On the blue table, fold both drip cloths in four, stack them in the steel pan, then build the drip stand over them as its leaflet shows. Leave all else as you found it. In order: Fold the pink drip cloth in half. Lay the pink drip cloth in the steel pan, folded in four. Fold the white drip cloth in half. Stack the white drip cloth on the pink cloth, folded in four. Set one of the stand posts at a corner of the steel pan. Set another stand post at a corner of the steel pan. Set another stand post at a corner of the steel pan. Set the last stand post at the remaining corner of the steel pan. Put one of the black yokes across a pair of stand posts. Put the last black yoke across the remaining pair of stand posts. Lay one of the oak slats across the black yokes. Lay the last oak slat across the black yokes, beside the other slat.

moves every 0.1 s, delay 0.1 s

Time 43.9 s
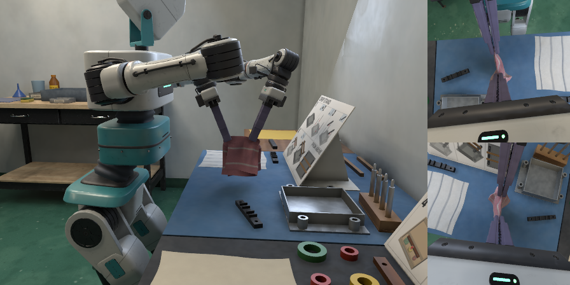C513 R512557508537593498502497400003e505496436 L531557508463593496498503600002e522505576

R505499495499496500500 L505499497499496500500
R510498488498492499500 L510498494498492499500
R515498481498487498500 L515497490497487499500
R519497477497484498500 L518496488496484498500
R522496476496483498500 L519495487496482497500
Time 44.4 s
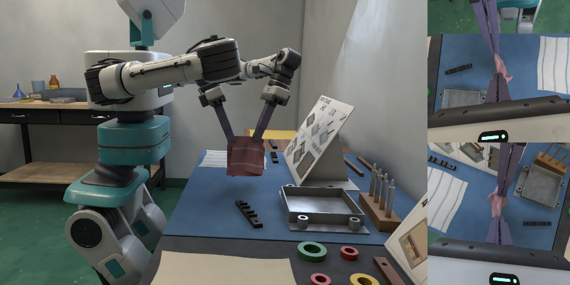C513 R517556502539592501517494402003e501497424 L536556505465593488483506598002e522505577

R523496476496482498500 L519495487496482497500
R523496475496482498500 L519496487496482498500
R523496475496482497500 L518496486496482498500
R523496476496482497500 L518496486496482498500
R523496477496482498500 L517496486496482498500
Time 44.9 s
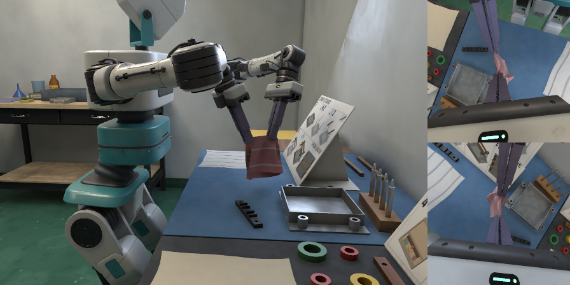C513 R530554488541591508548486414003e489501408 L547553498476593471451514586002e522504579

R524496477496482498500 L517497486496482498500
R525496476496482497500 L517497486496483497500
R526496475496482496500 L518497485496483497500
R527497475495482496500 L519497483496482496500
R528497474495483495500 L520497481496482495500
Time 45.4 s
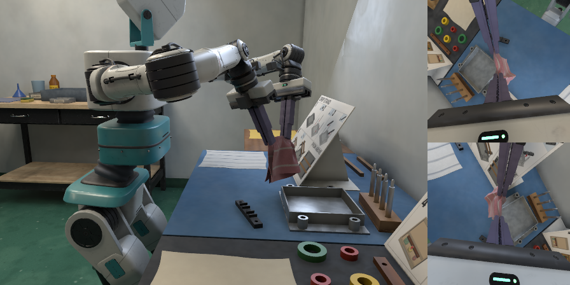C513 R544552475541590516573477436003e480504399 L557552490493591459426523564002e522504579

R530497474496483494500 L520498480496483494500
R531499473496483492500e488502492 L521499478496484492500
R532500472496484491500e488503492 L522499477496484491500
R532499472496484490500 L523499476496484491500e498494487
R532500472496484490500 L523499476496485490500e498491483
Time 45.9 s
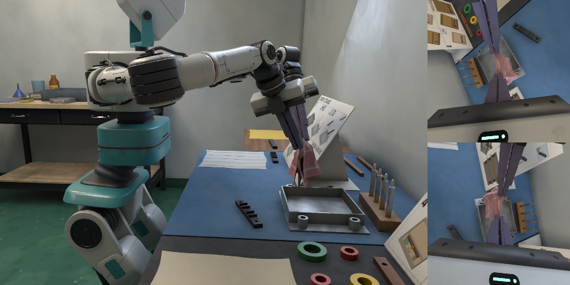C513 R561551460547585523585463464003e474506394 L568551478519587454414537536002e521502574

R533500473496485490500 L523500475496485490500
R533501473496486490500 L524502476496485490500
R531507477496487492500 L523509479497487492500
R526515483497490494500 L521516484498490494500
R519523490499495496500 L516524491499494496500
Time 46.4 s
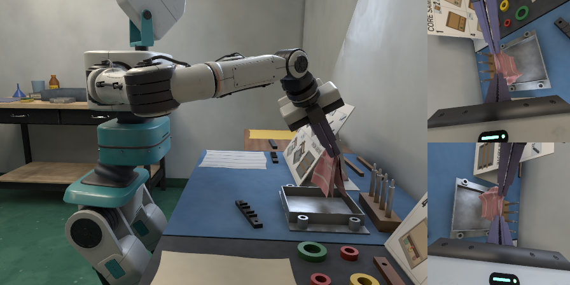C513 R579553446553579531585448489003e476511395 L581553465544579458416553511002e519502561

R510528496 L508528497499498499500
R497529500499499501500 L497529500500500502500
R486527502499499503500 L487527502500500503500
R480525502500500504500 L480525502500500503500
R478523502501500504500 L478524503501500504500
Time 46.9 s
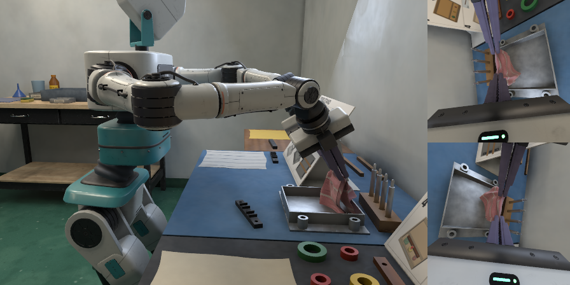C513 R579568445551579532585448493003e474516394 L581568464545579458415552507002e519509561

R477524503501500505500 L478524503501500505500
R478524502501500505500 L477524502501500505500
R478523502500500505500 L477524502501500505500
R478522502500500505500 L479522503501500505500
R480519502500500505500 L481519503500500505500
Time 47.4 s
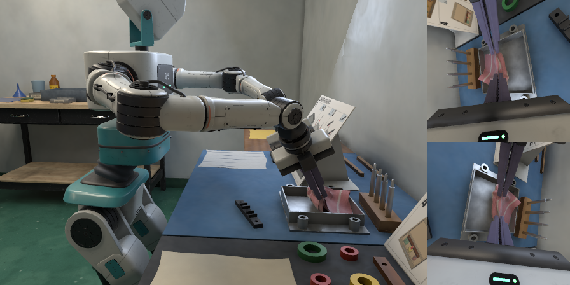C513 R566581446545583533589456492003e468519391 L568581465538583460411544508002e520514563

R483516502501499505500 L482516502500500505500
R485514502501499505500 L485513501501500504500
R487512501500500504500 L487511501501500504500
R492507501 L492507500500500503500
hold
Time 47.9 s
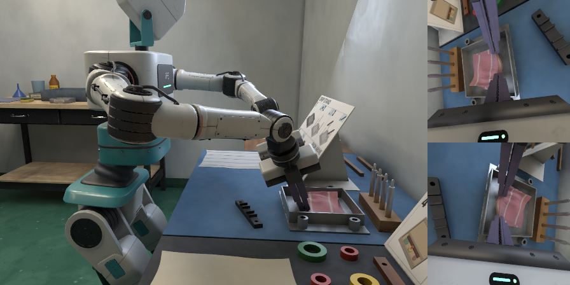C513 R558589447538586534592463492003e466520391 L560589466531586460408537508002e520517564

L500500500
hold
R500499500500500500516 L500500500500500500516
hold
R500500499
hold
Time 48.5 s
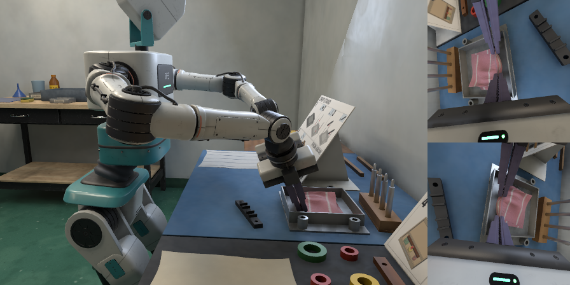C513 R558589447538586534592463492003e466520391 L560589466531586460407537508018e520517564

hold
hold
R500499500 L499499500
R496493501 L495491501
R492487502 L490483503
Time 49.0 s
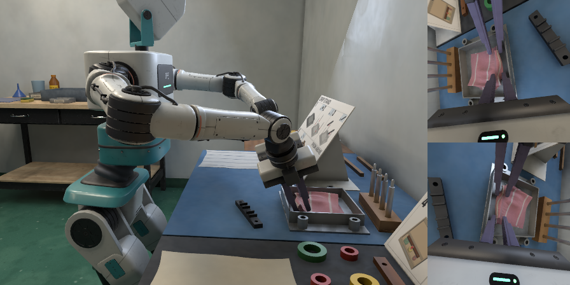C513 R557588447538586534593463492019e465520390 L559588466531586460407537508018e520516565

R488482504 L486479511501500500500
R485480508499500501500 L484480522502500502500
R485484520498501503500 L486486536503500503500
R486491532497501504504e515493506 L488493547504500503505
R487495538497501505500 L489497551505499504500
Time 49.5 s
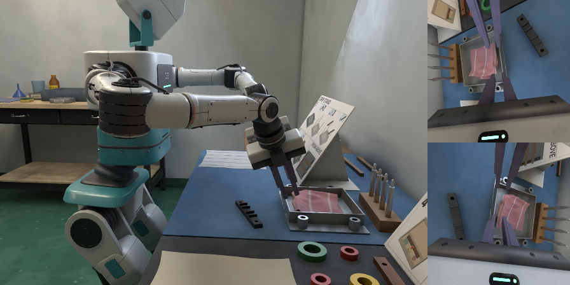C513 R550580455535588531594466492019e466516390 L551579481529589463406534509018e522508580

R486496539497501505508 L489498552505499504512
R487498540496501504500 L489499552505500504500
R487498540496501504515 L489499553505500504503
R487498540497501505500 L490499552505500504500e490492540
R488498539497501505504 L490499552505500504504e487491541
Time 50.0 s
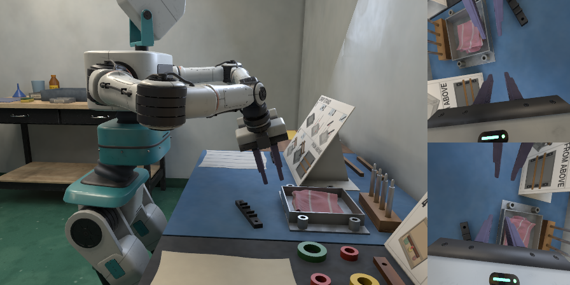C513 R542578477528593524596473492034e481515399 L545578509523593471404527511033e518504603

R488499539497500504500 L490499552505499504500
R488498540497500504504e530492529 L490500552505499504508
R488498540497501505500e529491531 L490500552505500504500
R487498539497501505503e528495536 L489499553505500505500
R487498539497501504500 L489499552504499504500
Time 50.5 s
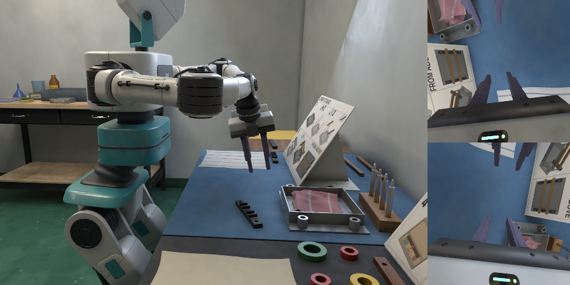C513 R535577499520596517598481492045e497512416 L539577538517596479403519512045e508502624

R488499539497501504500 L490500552504499504500
R488499540497501504500 L490499551505500504500
R487499540497501504500 L490499551505500504500
R487499539497501504500 L489500551505499504500
R487499539497501504500 L489500552505499503500
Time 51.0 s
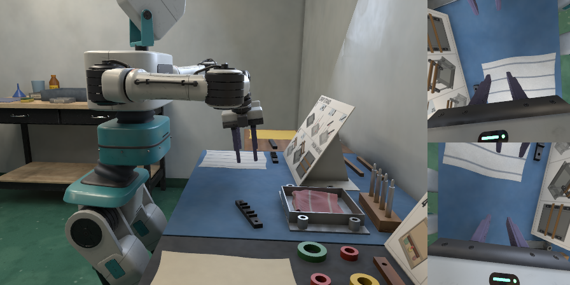C513 R528576521513599510599488491045e508511440 L533576567510599486401512512045e491504642

R487500540497501504500 L489500552505500503500
R487501540497501504500 L490500552505500504500
R487502539497501504500 L490501551505499504500
R488503538497501504500 L490503551505499504500
R487504537497501504500 L489505551505500504500
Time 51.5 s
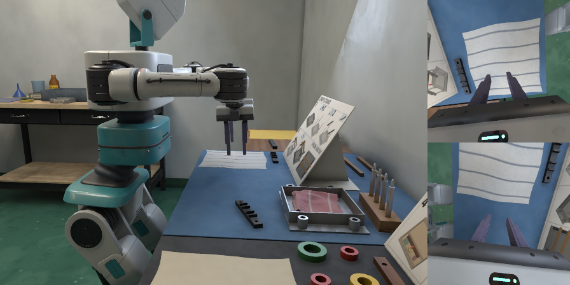C513 R520577543505600503599496489045e510510465 L527577595504600495401505512045e471508653

R488506534497500504500 L489506548504500503500
R491507526498500503500 L492507537503499502500
R495507515 L495508524503499502500
R499505506 L498505511
R500502502500500500500 L500502503
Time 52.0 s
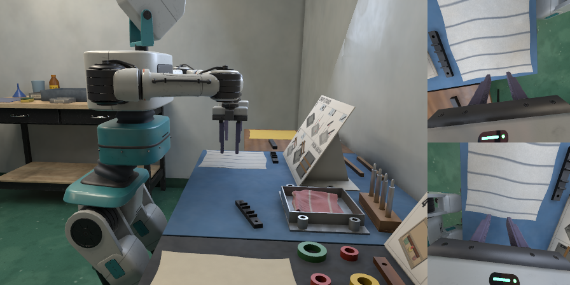C513 R516580554500600500599500489045e508512480 L523580613500600499401500511045e461510656

L500500500
R500500500
R501502499 L500502500
R501511499501501500500 L502511500500501500500
R501521499 L503521501
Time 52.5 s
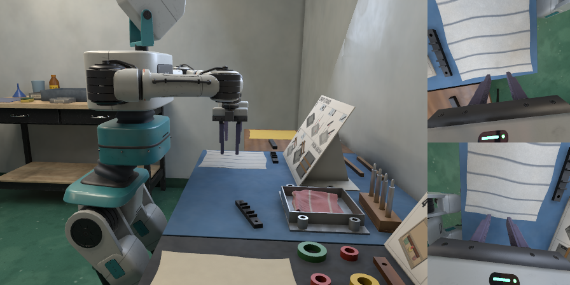C513 R516583554500600500599500488045e508513480 L523583613500600500401500512045e462510656

R501526499500501500500 L503526501500501500500
R501525499 L502525500
R500519500 L501519500
R500513500 L501512500
R500506500 L500506500
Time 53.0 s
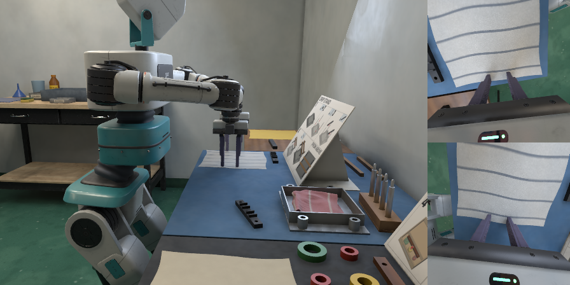C513 R516594554500600500599500487045e508519480 L524594613500600500401500513045e464511655

hold
hold
R500502500500500500494 L499502500500500500494
hold
L500503500
R500503500
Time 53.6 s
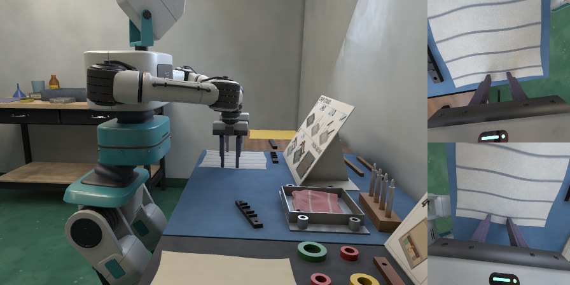C513 R516594554500600500599500487045e508519480 L524594613500600500401500513041e464511655

L500503500500500501494
R501503500500500500494
L499503500500500500494
R501503499500500500494
L498503500500500501494
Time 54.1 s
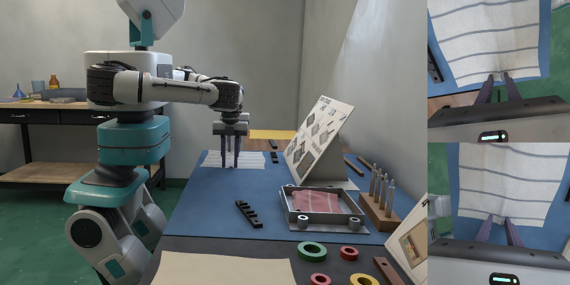C513 R516594554500600501599500487029e508519480 L524594613501600500401501513030e464511655

R500503499499500500494
L500503500500500500494
R501503499500500500494
L499503501500500501494
R501503499500500500494
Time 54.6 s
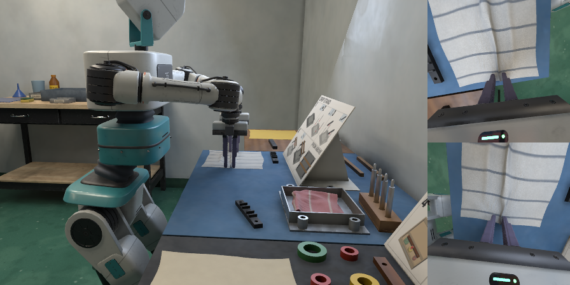C513 R516594554500600501599500487019e508519480 L524594613500600500401500513014e464511655

L499503501500500500495
R500503499499500500495
L500503501500500501497
R500503500499500501497
L501503500500500500497
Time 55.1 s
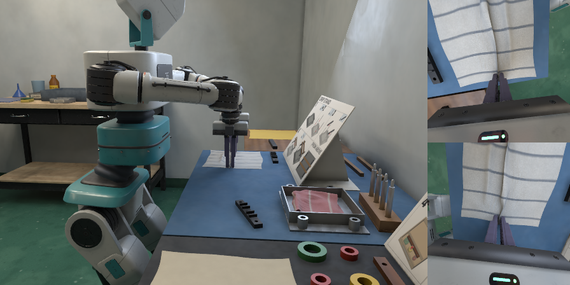C513 R517594554500600500599500487004e508519480 L524594613499600500401499513006e464511655

R498503500500500500497
hold
R498503500500500501500
hold
hold
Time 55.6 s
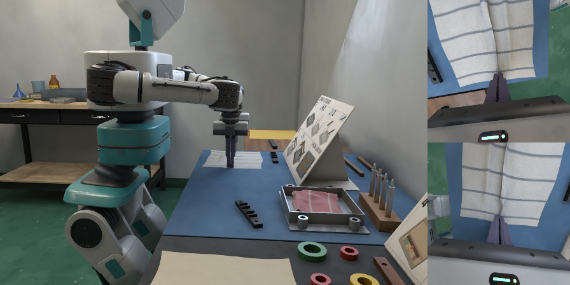C513 R517594554501600500599499487003e508519480 L524594613500600500401499513002e464511655

R497492499500500501504 L500492500
R497480498 L500480499
R498469496 L498469497
R497464496 L497464496
R498462496 L497463496
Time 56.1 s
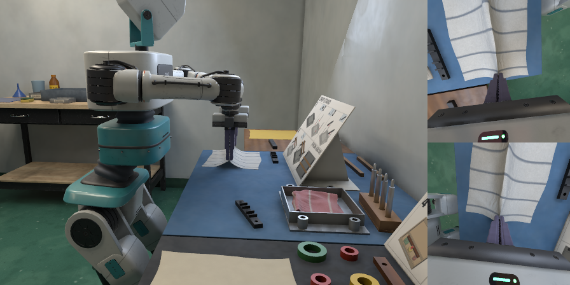C513 R516582553500600501599500487003e509513478 L523582612500600500401500513002e462510656

R497462496 L497462497
R496463495 L497462495
R495464493e499489498 L495464493e504491499
R490469485499500501500e501486488 L489470485500500501500
R484477477500500502500 L484476477500500502500
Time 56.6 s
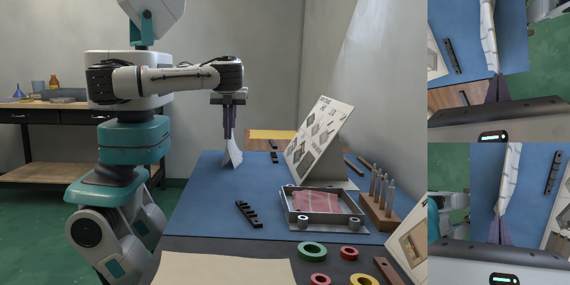C513 R513562549500600500599500487003e509503474 L520562608500600500401500513002e463507655

R479486471500500502500 L479486471500500503500
R476493467500500503500 L477493467500500503500e513490495
R475497465500500503500 L475498466500500503500
R475499465500500503500 L475498465500500503500
R475501466499500504500 L475500465500500504500
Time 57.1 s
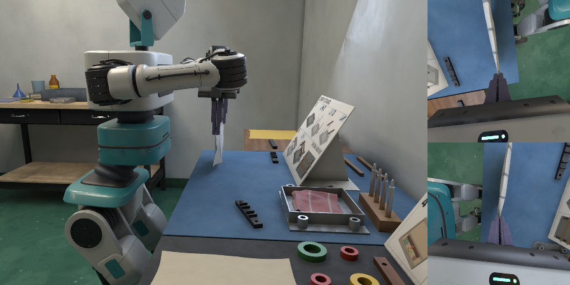C513 R500557531496600502599504487003e510502456 L507557590496600501401495513002e472502652

R478504468499500505500 L479503468500500504500
R489513478500500507500 L490514477500500506500
R502523488501500508500 L502524488500500508500
R515527494501500509500 L515528494500500509500e520503489
R522527496501500509500 L522527496501500509500e524503485
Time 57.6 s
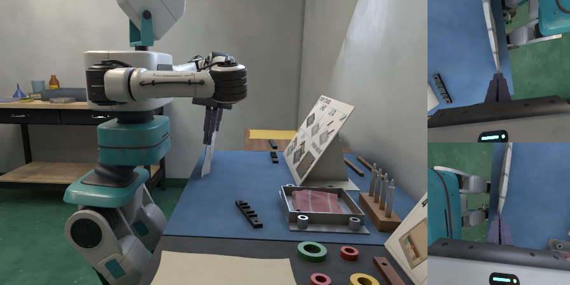C513 R497566520483599502598517487003e509511444 L505566579483598502402483513002e485501646

R526526497501500509500 L525525497501500509500e526503481
R527525497501500509500 L527525497501500509500e525506482
R527524497501500509500 L527524497501500509500
R527524496502500509500 L527524496501500509500
R527523496502500508500 L527524496501500508500
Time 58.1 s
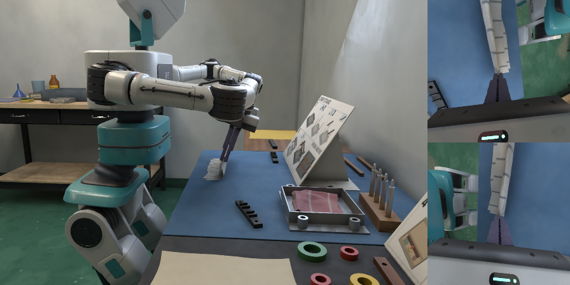C513 R512580518464593504593536488003e508521445 L519580577464593504408464512002e500504634

R527522496501500508500 L527522496502500507500
R525520497501500506500 L526519497501500506500
R522516497501500505500 L523516497501500505500
R520513497500500503500 L519513497501500503500
R517510498500500502516 L516510498500501502516
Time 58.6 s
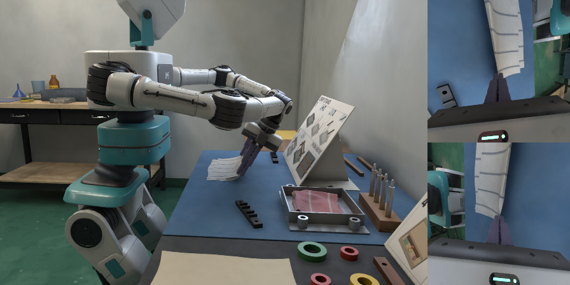C513 R525590516453588506587547489003e509526455 L532590575453588506413453511002e511511621

R509505499 L510505499
R503502500 L503502500500500500500
L500500500
R500500500
hold
